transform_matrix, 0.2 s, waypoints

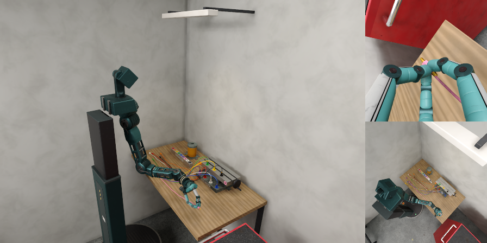R 221 -542 955, -7 -78 -62, 3 62 -78, 0, tips 0 1 144, 10 6 150, -10 6 150. Base. Camera -559 -1319 1940, 59 71 -37, 77 -64 2
matrix: -0.997 0.027 -0.074 0.221 0.074 0.623 -0.778 -0.542 0.025 -0.781 -0.624 0.955; gripper: 0.000; thumb: 0.000 0.001 0.144; index: 0.010 0.006 0.150; middle: -0.010 0.006 0.150
base: 0.000 0.000 0.000

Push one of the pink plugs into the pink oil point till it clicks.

matrix: -0.993 -0.117 0.012 0.237 -0.076 0.561 -0.824 -0.538 0.090 -0.819 -0.566 0.979; gripper: 0.041; thumb: 0.000 0.021 0.127; index: -0.028 -0.016 0.110; middle: 0.028 -0.016 0.110
